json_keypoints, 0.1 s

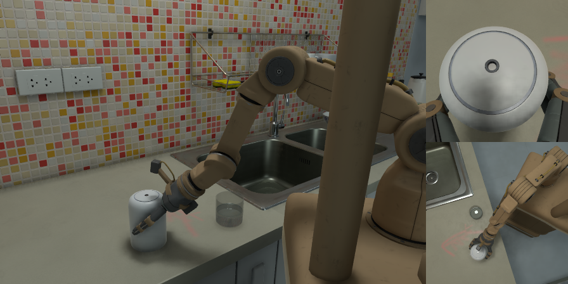R 180 475 61, 8 73 -68, 99 -11 0, 79, tips 0 -48 123, 10 44 123, -10 45 123. Camera -428 248 452, 94 13 -32, 14 -99 2
{"arm": {"points": [169.9, 388.2, 143.0, 130.9, 480.9, 60.9, 228.8, 469.9, 61.2], "thumb": [0.0, -48.2, 122.7], "index": [9.7, 44.3, 123.5], "middle": [-9.7, 45.1, 123.4]}}

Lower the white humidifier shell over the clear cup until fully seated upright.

{"arm": {"points": [169.9, 388.2, 143.0, 138.8, 480.0, 61.0, 221.0, 470.7, 61.2], "thumb": [0.0, -40.8, 122.6], "index": [9.7, 38.8, 123.4], "middle": [-9.7, 39.1, 123.4]}}
